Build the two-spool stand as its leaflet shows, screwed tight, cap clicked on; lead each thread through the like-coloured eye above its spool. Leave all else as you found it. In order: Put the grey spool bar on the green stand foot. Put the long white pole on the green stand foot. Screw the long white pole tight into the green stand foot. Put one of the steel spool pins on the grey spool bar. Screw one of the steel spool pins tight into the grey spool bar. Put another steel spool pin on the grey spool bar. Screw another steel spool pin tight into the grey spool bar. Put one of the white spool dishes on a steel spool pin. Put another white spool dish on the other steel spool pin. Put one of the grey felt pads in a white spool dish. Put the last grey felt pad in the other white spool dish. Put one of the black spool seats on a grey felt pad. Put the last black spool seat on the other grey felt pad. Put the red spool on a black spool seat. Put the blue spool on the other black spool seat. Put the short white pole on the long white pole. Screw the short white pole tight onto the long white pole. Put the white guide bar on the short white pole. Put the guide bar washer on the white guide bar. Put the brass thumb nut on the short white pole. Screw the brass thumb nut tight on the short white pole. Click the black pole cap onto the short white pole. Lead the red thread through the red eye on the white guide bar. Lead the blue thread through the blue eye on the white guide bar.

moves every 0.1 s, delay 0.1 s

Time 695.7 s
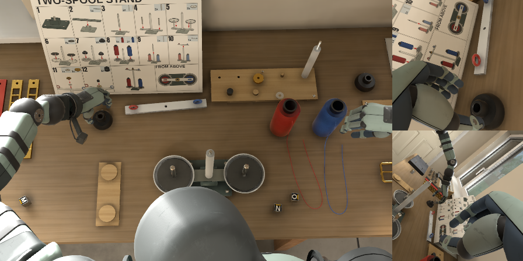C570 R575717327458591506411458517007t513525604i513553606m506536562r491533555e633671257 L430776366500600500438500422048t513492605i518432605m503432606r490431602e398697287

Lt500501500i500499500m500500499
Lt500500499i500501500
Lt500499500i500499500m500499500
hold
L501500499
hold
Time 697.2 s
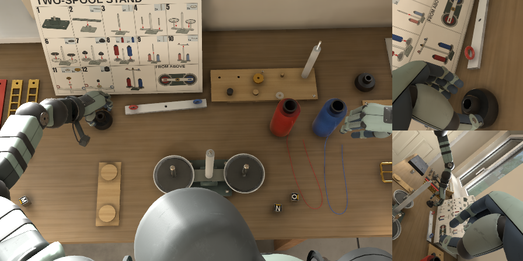C570 R575717327458591506411458517007t513525604i513553606m506536562r491533555e633671257 L430783366500600500439500421046t513490605i518432605m503431605r490431602e401700289

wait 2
Lt499499500i500502500m500502500r500502500
Lt499495500i500505500m500505500r500505500
Lm500505500r500505500
Li500505500m500505500r500505500
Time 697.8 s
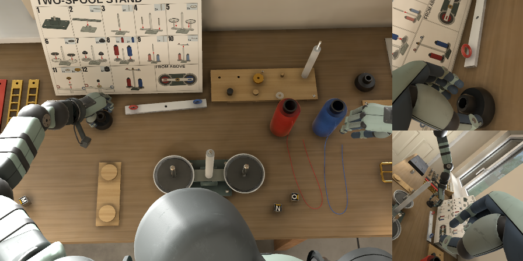C570 R575717327458591506411458517007t513525604i513553606m506536562r491533555e633671257 L430785366500600500438500421043t512489605i518433605m503433605r490433602e402701289

Lt500495500i500505500m500505500r500505500
Lt500495500i500505500m500505500r500505500
Lt500495500i500506500m500505500r500505500
Lt500494500i500506500m500505500r500505500
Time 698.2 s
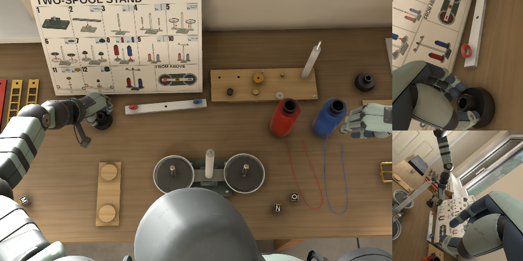C570 R575717327458591506411458517007t513525604i513553606m506536562r491533555e633671257 L430785366500600500438500421031t512483605i518440605m503439605r490439602e402701289

Lt500494500i500506500m500505500r500505500
Lt500494500i500506500m500505500r500505500
Lt500497500i500506500m500505500r500505500
Lt500496498i500502499m500501499r500506500
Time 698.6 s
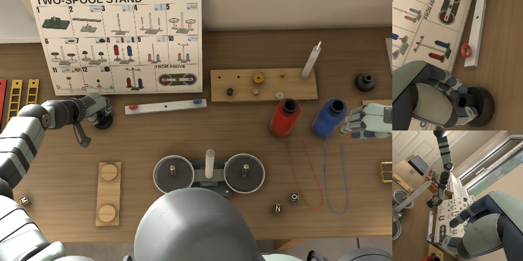C570 R575717327458591506411458517007t513525604i513553606m506536562r491533555e633671257 L430785366500600500439500421020t512478605i518446606m503445606r490445602e402701289

Lt501491498i500503499m500501499r500505500
Lt501486496i500505498m500502499
Lm500504499
Li499508497m500505498r500501500
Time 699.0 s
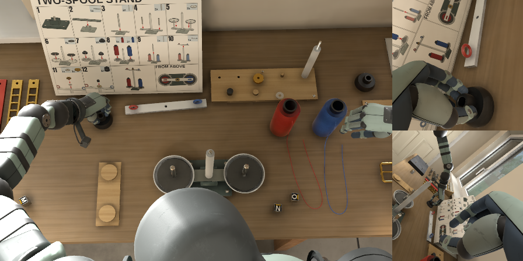C570 R575717327458591506411458517007t513525604i513553606m506536562r491533555e633671257 L430785366500600500439500421017t513475605i518447606m503444606r490451602e402701289

hold
Lm501506498
Li500507498
L500498499
